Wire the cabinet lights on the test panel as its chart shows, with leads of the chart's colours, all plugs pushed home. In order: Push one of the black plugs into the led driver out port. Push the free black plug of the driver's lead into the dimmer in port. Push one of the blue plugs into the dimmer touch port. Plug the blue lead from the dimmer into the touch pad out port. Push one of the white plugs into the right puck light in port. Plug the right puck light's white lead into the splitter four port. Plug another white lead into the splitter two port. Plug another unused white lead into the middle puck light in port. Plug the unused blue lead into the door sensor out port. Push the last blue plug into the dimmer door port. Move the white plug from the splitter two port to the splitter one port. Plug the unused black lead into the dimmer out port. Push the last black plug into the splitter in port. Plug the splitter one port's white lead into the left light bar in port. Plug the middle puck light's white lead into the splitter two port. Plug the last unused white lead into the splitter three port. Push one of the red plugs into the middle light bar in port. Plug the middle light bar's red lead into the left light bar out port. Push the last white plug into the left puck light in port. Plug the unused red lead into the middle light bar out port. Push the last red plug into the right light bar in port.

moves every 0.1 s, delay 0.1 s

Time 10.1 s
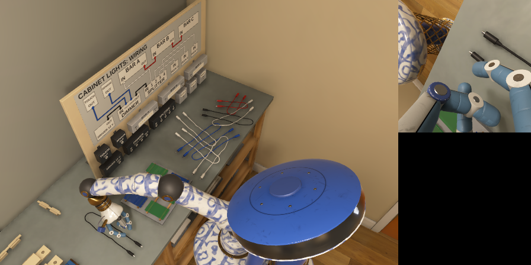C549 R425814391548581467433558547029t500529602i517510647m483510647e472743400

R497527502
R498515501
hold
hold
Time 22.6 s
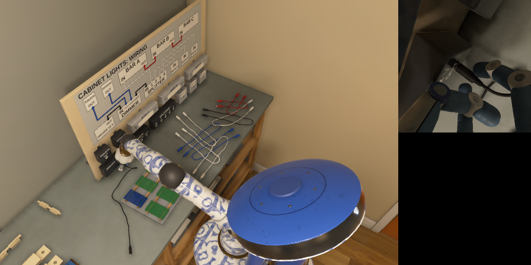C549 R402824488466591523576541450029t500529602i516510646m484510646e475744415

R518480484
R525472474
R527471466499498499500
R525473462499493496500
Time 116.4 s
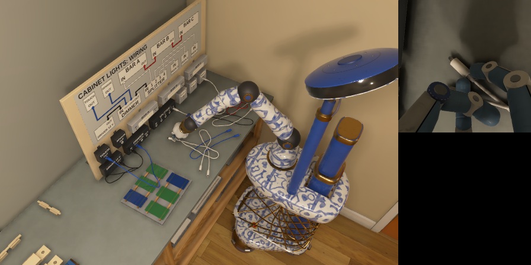C549 R466833542462582543554558438019t500528602i513508646m492502643e553730515

Rm488514507
Ri500500501m487518507
Rt500500498m488520506
Rm488522506
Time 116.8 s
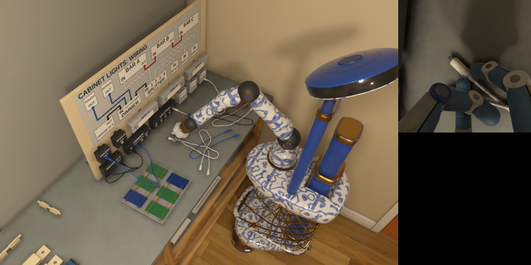C549 R466832542461582543553558438021t500528602i514508647m490504645e553730515

Rm489523505
R499503499m489523505
R499502499m489523505
R499502498t500500501m488521505
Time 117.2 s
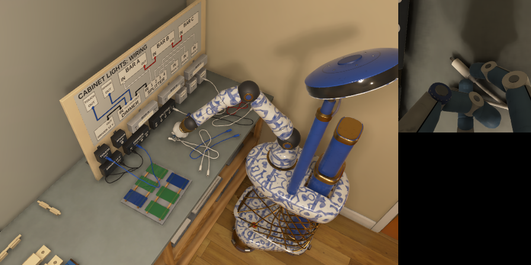C549 R466832542462582543553558438025t500528600i513508647m489513647e554730515

Rm486512504
Rt500500502m484506505
Rm483499504
R499503499m482494504
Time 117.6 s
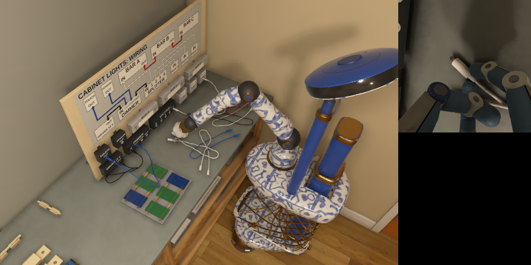C549 R466832542462582543554558438026t500528602i513508647m484512648e554730515

Rm486491501
Ri508505499m486503500
Rm495511499
Ri508505499m500517498
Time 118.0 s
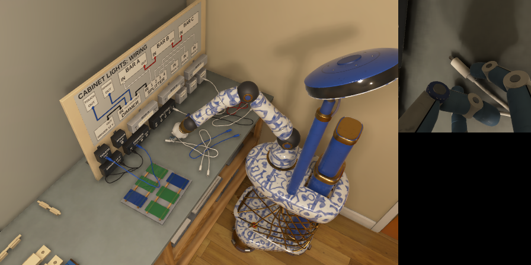C549 R466833542462582543554558438035t500528603i516509646m471506649e553730515

Ri510506500m502516498
Ri506503501m504514499
Rm506513501
Ri503502502m511511502
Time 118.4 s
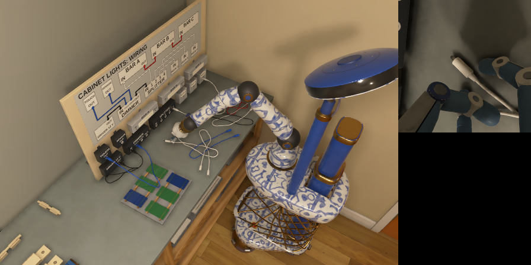C549 R466832542462582543553558438041t500528603i524514646m475515646e553730515

Ri503503502m515508501
Rm514507501
Ri500503501m511504501
Ri500503500m501503503
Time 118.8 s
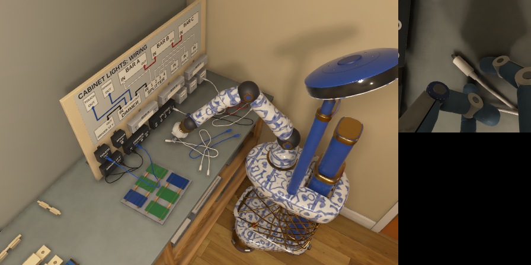C549 R466832542462582543553558438035t500528603i525514647m489516646e554730515

Ri499504500m488503505
hold
hold
R500501500
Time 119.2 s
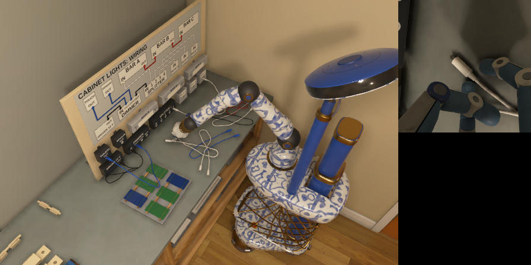C549 R466832542462582543554558438034t500528603i523515646m486513648e554730515

R503492496
R506483492i502499500m490503500
R509479489m490501498
R510482489m495499498
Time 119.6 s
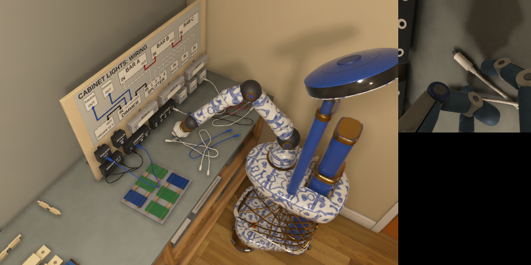C549 R468826539462582543554558438041t500528603i525515647m476516649e558727513

R507490492i500499500m499499498
hold
hold
Rm501499499
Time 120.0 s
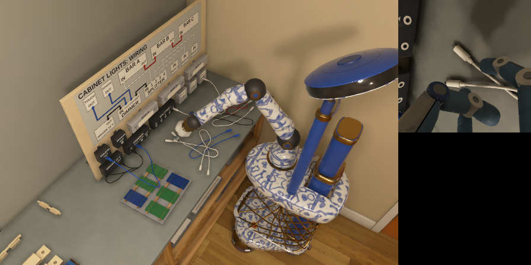C549 R470824537462582543554558438041t500528603i525514647m475515647e560725512

hold
hold
hold
Ri491495501m509495501
hold
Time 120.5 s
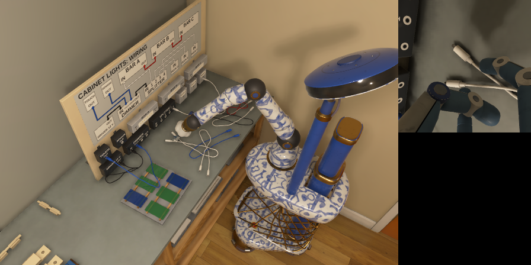C549 R470824537462582543554558438039t500528603i524514647m477514647e560725512

Ri490494500m510494500
hold
hold
hold
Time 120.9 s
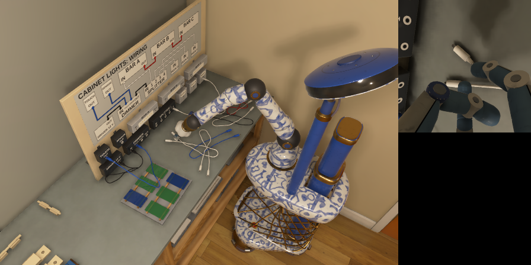C549 R470824537462582543554558438025t500528603i514508647m486508647e560725512

hold
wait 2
R496506506500501500500
R492512511500502500500
R491515512
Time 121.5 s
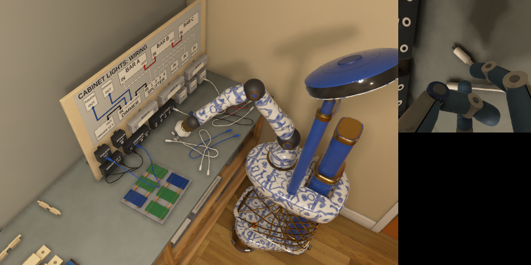C549 R468826539463582544553557438024t500528603i514508647m487508647e557727513

R493513509
R495511506500500500500
R497511504
R499510502
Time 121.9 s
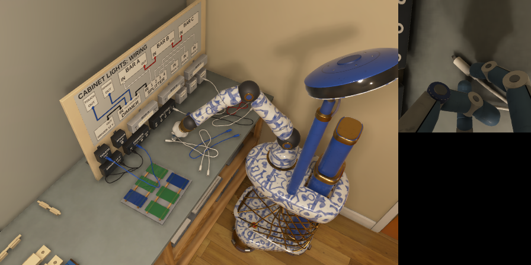C549 R466832542463582544553557437024t500528603i514508647m487508647e553730515

R500508501
R500504500
Ri500502500
Ri500504501m499503501
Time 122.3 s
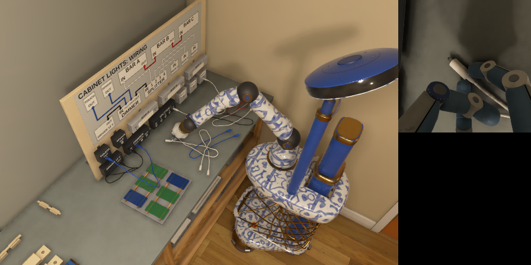C549 R466833542463582544553557437022t500528603i513506646m487506646e553731515

Ri500506501m498505501
Ri490499499m508499499
Ri483493490m517492490
hold
Rt500500499i489496492m512495492
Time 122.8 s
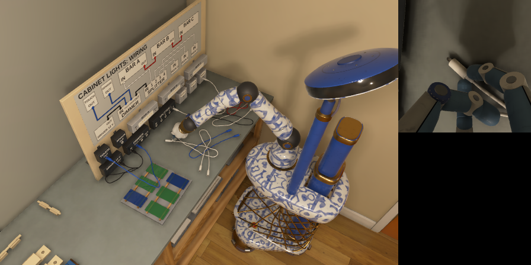C549 R466834542463582544553557437015t500528603i508504645m491503645e552731515

Ri491500496m510500495
Ri492501497
hold
hold
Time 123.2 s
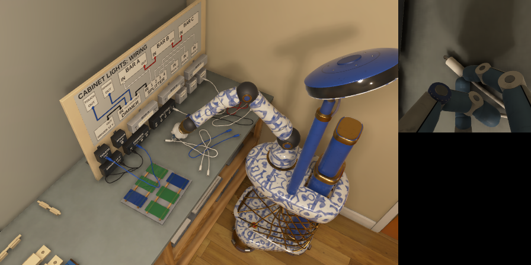C549 R466834542463582544553557437013t500528602i508502643m493502643e552731515

hold
hold
Rt500500501i489496494m511496494
Rt500500499i484494489m516494489
